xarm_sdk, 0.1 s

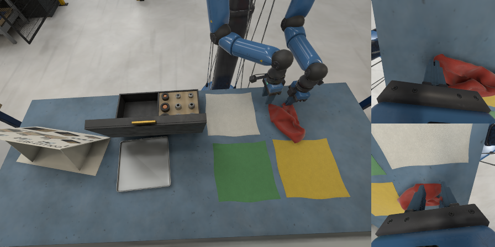R 439 45 102, 7 12 -99, -100 0 -7, 40. L 427 199 20, 0 0 -100, 100 1 0, 2. Base. Camera 896 -363 788, -46 0 -89, 8 100 -4
right.set_servo_cartesian([439.3, 45.1, 101.7, -176.1, 6.8, -89.6])
right.set_gripper_position(359)
left.set_servo_cartesian([427.0, 199.2, 19.9, -179.9, -0.2, 90.4])
left.set_gripper_position(17)
base.move(0.0, 0.0, 0.0)

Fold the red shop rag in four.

right.set_servo_cartesian([439.1, 45.2, 101.8, -176.1, 6.8, -89.6])
left.set_servo_cartesian([429.2, 215.2, 26.6, -179.9, -0.2, 90.4])
left.set_gripper_position(27)
base.move(0.1, 0.0, 0.0)
